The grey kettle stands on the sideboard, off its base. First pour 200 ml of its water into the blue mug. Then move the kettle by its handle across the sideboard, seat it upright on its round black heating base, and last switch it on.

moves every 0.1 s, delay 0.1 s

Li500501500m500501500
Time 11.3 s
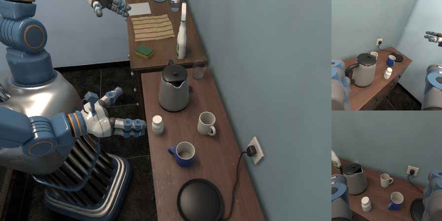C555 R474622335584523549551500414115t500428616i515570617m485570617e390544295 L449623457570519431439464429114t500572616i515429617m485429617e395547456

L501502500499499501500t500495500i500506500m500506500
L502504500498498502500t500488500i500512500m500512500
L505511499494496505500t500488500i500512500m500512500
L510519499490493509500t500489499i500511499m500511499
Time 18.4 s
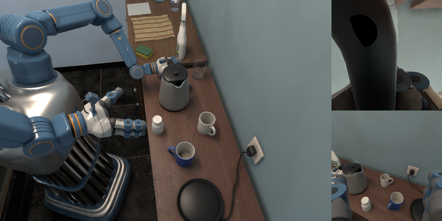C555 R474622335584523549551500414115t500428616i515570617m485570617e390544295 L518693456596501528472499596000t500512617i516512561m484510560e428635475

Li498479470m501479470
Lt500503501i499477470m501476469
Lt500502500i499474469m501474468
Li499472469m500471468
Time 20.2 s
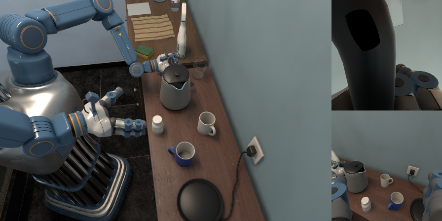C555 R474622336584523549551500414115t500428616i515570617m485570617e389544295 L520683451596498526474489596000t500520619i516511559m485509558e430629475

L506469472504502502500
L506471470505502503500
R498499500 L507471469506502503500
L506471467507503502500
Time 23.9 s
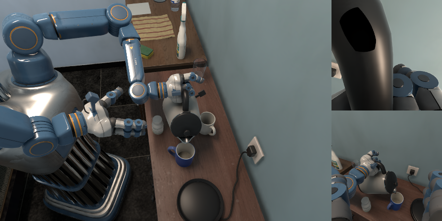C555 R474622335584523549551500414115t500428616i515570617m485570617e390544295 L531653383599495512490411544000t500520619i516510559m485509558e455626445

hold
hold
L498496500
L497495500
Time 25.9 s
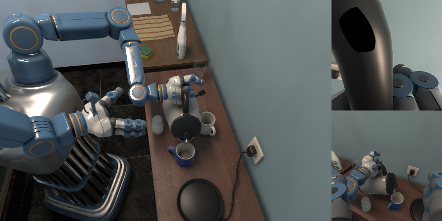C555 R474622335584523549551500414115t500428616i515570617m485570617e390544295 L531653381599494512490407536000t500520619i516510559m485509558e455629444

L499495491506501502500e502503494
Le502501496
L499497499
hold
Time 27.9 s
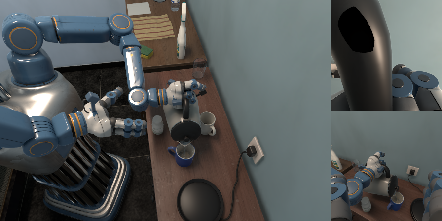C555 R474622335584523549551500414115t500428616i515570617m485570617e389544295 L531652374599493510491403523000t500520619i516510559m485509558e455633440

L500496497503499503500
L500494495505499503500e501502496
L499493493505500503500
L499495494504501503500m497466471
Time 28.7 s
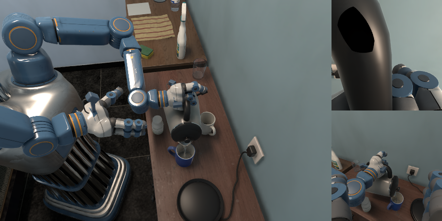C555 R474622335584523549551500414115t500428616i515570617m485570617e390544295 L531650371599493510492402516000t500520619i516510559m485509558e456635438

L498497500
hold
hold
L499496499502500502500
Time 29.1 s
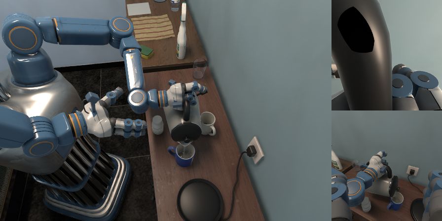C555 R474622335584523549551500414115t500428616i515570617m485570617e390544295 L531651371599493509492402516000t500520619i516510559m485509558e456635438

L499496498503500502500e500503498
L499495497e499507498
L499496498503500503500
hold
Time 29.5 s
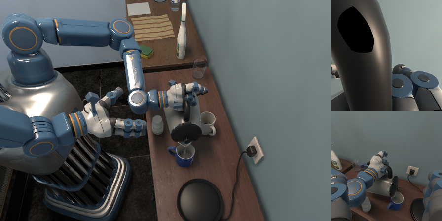C555 R474622335584523549551500414115t500428616i515570617m485570617e390544295 L531650370599493510492401515000t500520619i516510559m485509558e455637438

hold
hold
hold
hold
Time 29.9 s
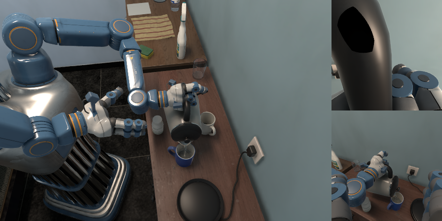C555 R474622335584523549551500414115t500428616i515570617m485570617e390544295 L531650370599493509492401514000t500520619i516510559m485509558e455637438

hold
L499496498e499505498
L499496497502500502500e498508498
L499496498503500502500e499506498
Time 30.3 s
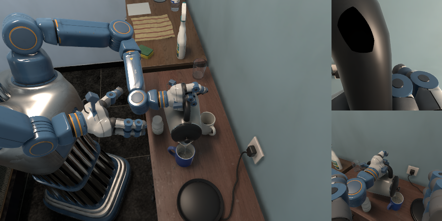C555 R474622335584523549551500414115t500428616i515570617m485570617e390544295 L531650370599493509492401513000t500520619i516510559m485509558e455638438

L499496498
hold
L498496500502500502500
hold
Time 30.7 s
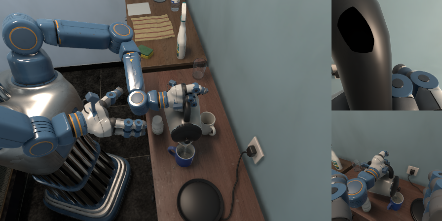C555 R474622335584523549551500414115t500428616i515570617m485570617e390544295 L531649369599493509492401512000t500520619i516510559m485509558e454641437

L499497500
hold
hold
hold
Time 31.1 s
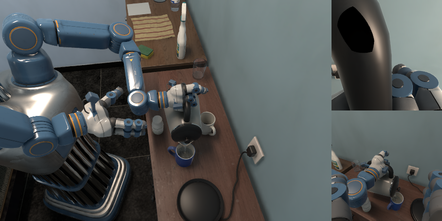C555 R474622335584523549551500414115t500428616i515570617m485570617e390544295 L531649369599493509492401511000t500520619i516510559m485509558e455640437

hold
Le498505500
hold
L499497500e498507499
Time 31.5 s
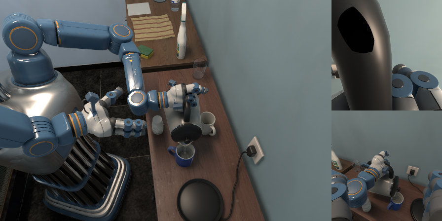C555 R474622335584523549551500414115t500428616i515570617m485570617e390544295 L531649369599493509492401511000t500520619i516510559m485509558e454642437

L499498501
L498502508497500502500
L497504515492500501500
L497505520489500501500
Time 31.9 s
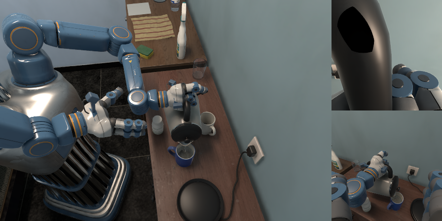C555 R474622335584523549551500414115t500428616i515570617m485570617e389544295 L531650371599493510492402516000t500520619i516510559m485509558e452645438

L497504521488500501500
L498502518490500501500
L498499514492499501500m496466471
L498498510493499502500
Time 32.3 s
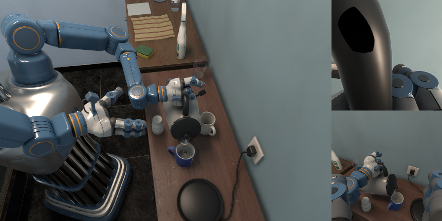C555 R474622335584523549551500414115t500428616i515570617m485570617e389544295 L531653380599493511490406532000t500520619i516510559m485509558e448649445

L498498507495500502500
hold
L499497501499500502500
hold
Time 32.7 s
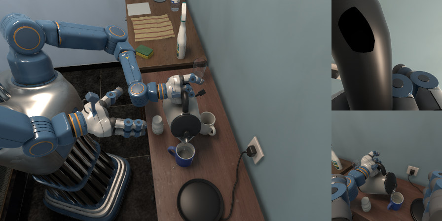C555 R474622335584523549551500414115t500428616i515570617m485570617e389544295 L531653382599494511490408538000t500520619i516510559m485509558e446651447

hold
hold
hold
hold
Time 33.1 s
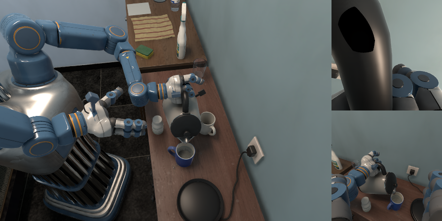C555 R474622335584523549551500414115t500428616i515570617m485570617e389544295 L531653382599494511490408539000t500520619i516510559m485509558e446651447

hold
hold
hold
hold
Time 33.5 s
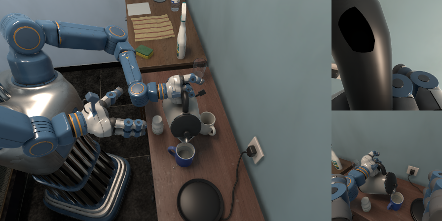C555 R474622335584523549551500414115t500428616i515570617m485570617e389544295 L531653382599494511490408539000t500520619i516510559m485509558e446651447

hold
hold
hold
R499496500 L498497502498500502500m497466471
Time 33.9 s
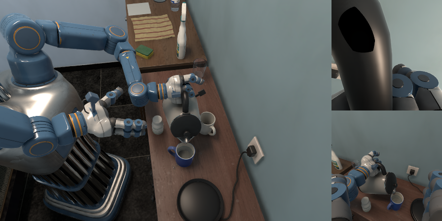C555 R474622335584523549551500414115t500428616i515570617m485570617e389544295 L531653382599494511490408539000t500520619i516510559m485509558e446651447

R499491500 L498496505496500501500
R498482500 L498495510493500501500
R498473500 L498494516489499501500
R498465500 L497493521485499501500
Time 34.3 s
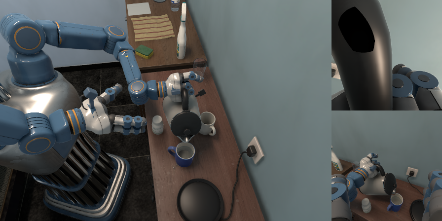C555 R474617335584523549551500414115t500428616i515570617m485570617e386542295 L530652385599494512489412546000t500520619i516510559m485509558e444651449

R498462500 L497492524483500501500
R498464500 L497491525482500501500e482510515
R498470500 L497492526481499501500e482511513
R499479500 L497492526481499501500e483509512
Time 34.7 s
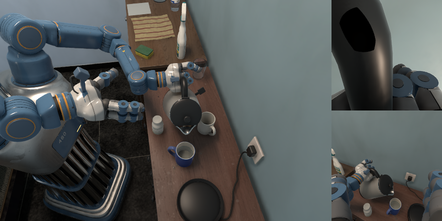C555 R474601335584523549551500414115t500428616i515570617m485570617e373538296 L530650396599496512488426567000t500520619i516510559m485509558e438655455

R499488500 L497492525481498501500e485507511
L498494522480498501500e486509507
L498497518479498501500e488509504
L498502511479497501500e494506501
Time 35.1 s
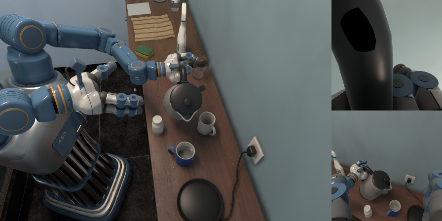C555 R474597335584523549551500414115t500428616i515570617m485570617e368537296 L529648406599497514487447584000t500520619i516510559m485509558e430659460

L498506504479497501500e499503499
L499509499479497500500e502502496
L499509496480497500500e504502494
L499508493480496500500e507502492
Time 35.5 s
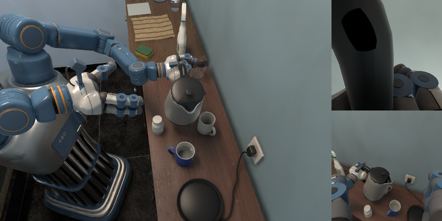C555 R474597335584523549551500414115t500428616i515570617m485570617e368537296 L529652408598499518483472594000t500520619i516510559m485509558e428662459

L500505489481496500500e509502489
L500497479485496500500e514503482
L500488470488495501500e524495477
L500479462491495501500e532487471
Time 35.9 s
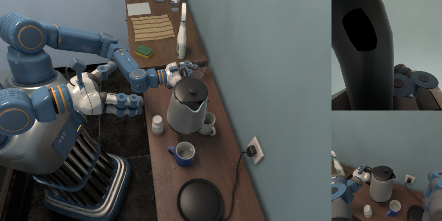C555 R474597335584523549551500414115t500428616i515570617m485570617e368537296 L529654401597501523477491597000t500520619i516510559m485509558e432662454

L501473456494495501500e532488463
L501471454495495501500e530490456
L501471454496494501500
L501470453494494500500
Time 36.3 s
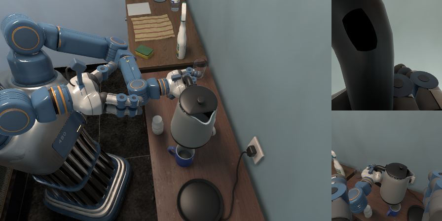C555 R474597335584523549551500414115t500428616i515570617m485570617e368537296 L530643382595502530470493595000t500520619i516510559m485509558e446657438

L500471452494495500500e518489446
L499474452495495501500e513489445
L499479453496494501500
L499485453495494500500
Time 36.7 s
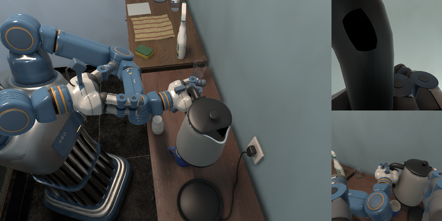C555 R474597335584523549551500414115t500428616i515570617m485570617e368537296 L531633361592502539461494592000t500520619i516510559m485509558e455651414

L500490454495495500500
L500494456496496500500
L500495460495497500500
L501496467
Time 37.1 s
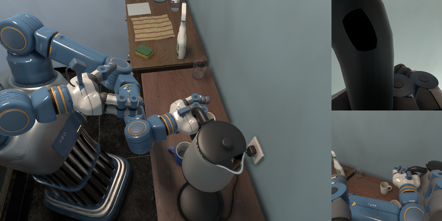C555 R474597335584523549551500414115t500428616i515570617m485570617e368537296 L532631341589502546454494589000t500520619i516510559m485509557e456643390

L502496474
L502497484
L501496492
hold
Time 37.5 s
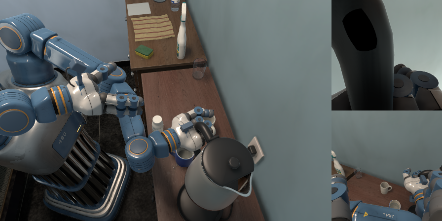C555 R474597335584523549551500414115t500428616i515570617m485570617e368537296 L533631331588502547453494588000t500520619i516510559m485509557e453638376

hold
hold
L498496500494501499500
hold
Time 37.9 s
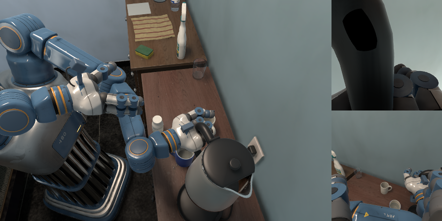C555 R474597335584523549551500414115t500428616i515570617m485570617e368537296 L533630331589502546454494589000t500520619i516510559m485509557e453638376

L498497501494500499500
hold
L499497501
hold
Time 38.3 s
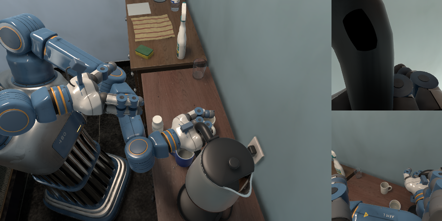C555 R474597335584523549551500414115t500428616i515570617m485570617e368537296 L533630331589502546454496589000t500520619i516510559m485509557e453638376

hold
R497498501
hold
R497498501
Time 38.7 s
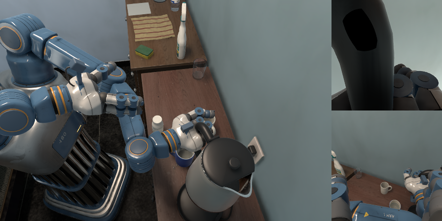C555 R474597335584523549551500414115t500428616i515570617m485570617e368537296 L533630331589502546454496589000t500520619i516510559m485509557e453638376

hold
R498499501
hold
R498500501 L498498501
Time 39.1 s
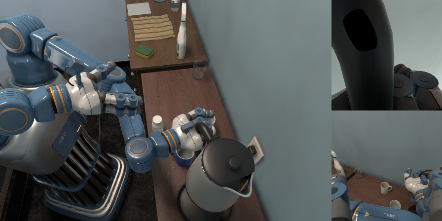C555 R474597335584523549551500414115t500428616i515570617m485570617e368537296 L533630331589502546454496589000t500520619i516510559m485509557e453638376

R498504501e501504500 L498501501e500504501
R499509501e501510500 L498507500e500509500
R499514500e500516500 L499513500e500515500
R498519500e500519500 L499517500e500519500
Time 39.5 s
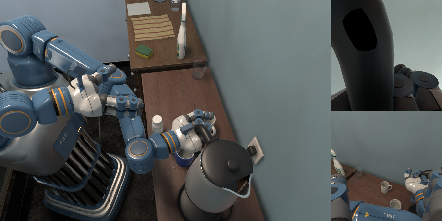C555 R474600336584523549551500414115t500428616i515570617m485570617e368539296 L533634331589502546454496589000t500520619i516510559m485509557e453640376

R498523501e502521500 L499521501e500521500
R498525501e504521500 L498523501e500522501
R498522500e502521500 L498520501e500521500
R499519500e500520500 L498516500e500520500
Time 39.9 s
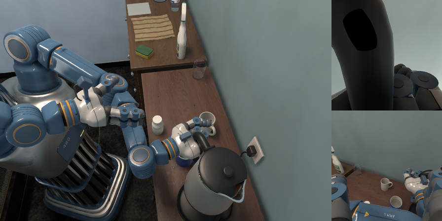C555 R474611335584523549551500414115t500428616i515570617m485570617e369548296 L533645331589502546454496589000t500520619i516510559m485509557e452650376

R498519501e500520500 L498516500e500519500
R498518501e499520500 L498516500e501519500
R498519501e499520500 L499516501e501519500
R498520500e500520500 L499517501e500520500
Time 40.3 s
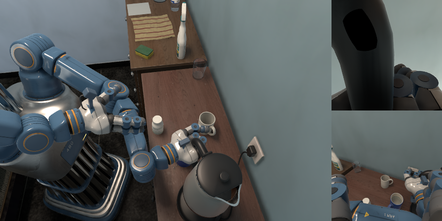C555 R474619335584523549551500414115t500428616i515570617m485570617e369557297 L533653331589501546454496589000t500520619i516510559m485509557e452659376

R498519500e500520500 L499516501e500519500
R499518501e500520500 L499516500e501519500
R499519501e500520500 L498516500e501519500
R498519501e500520500 L498517500e500520500
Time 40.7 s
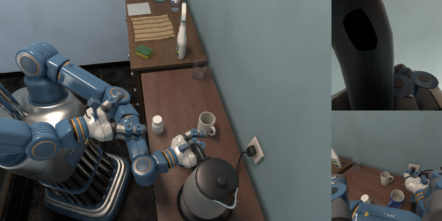C555 R474629335584523549551500414115t500428616i515570617m485570617e369566297 L533662331589502546454496589000t500520619i516510559m485509557e452668376

R498518501e499520500 L499517501e500519501
R498519501e500520500 L499517501e501519501
R499520500e501520500 L498517501e500520500
R499518500e500520500 L498516500e500519500
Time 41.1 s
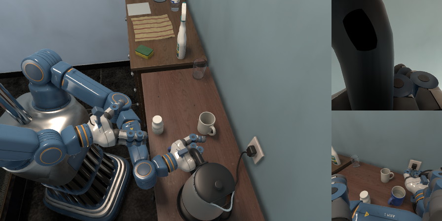C555 R474638335584523549551500414115t500428616i515570617m485570617e369575297 L533671331589501546454496589000t500520619i516510559m485509557e452677376

R498518501e499520500 L499516500e500519500
R498517501e498520500 L499514501e501518500
R498513500e496519500 L499511501e501516500
R499507500e496512500 L498505500e501510500
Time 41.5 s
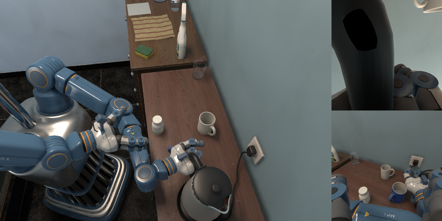C555 R474646335584523549551500414115t500428616i515570617m485570617e369584297 L533679331589502546454496589000t500520619i516510559m485509557e452685376

L498499500
R498499501
L499497501494500500500
hold
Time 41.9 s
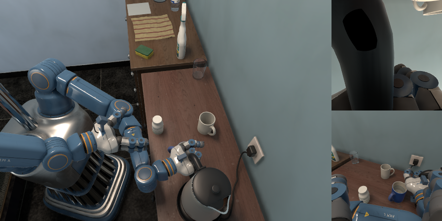C555 R474646335584523549551500414115t500428616i515570617m485570617e368587297 L533680331589502546454496589000t500520619i516510559m485509557e453688376

hold
L498499501
L498502501
L499506501494501499500
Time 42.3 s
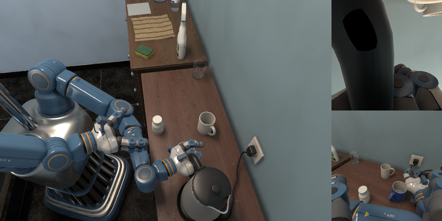C555 R474647335584523549551500414115t500428616i515570617m485570617e368587297 L533681331589502546454497589000t500520619i516510559m485509557e453688376

L499508502493501499500
L498509502493501499500
L498508501
L499508500
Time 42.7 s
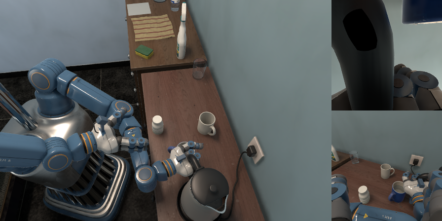C555 R474647335584523549551500414115t500428616i515570617m485570617e368587297 L533686331589502545455499589000t500520619i516510559m485509557e452691377

L499507501
L499504500
L499500500
L498498500
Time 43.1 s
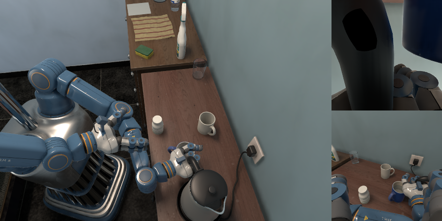C555 R474647335584523549551500414115t500428616i515570617m485570617e368587297 L533689331589502545455499590000t500520619i516510559m485509557e452693377

hold
hold
L499499501500500500500i499484474m500489477
Lt500507502i499495486m500497485
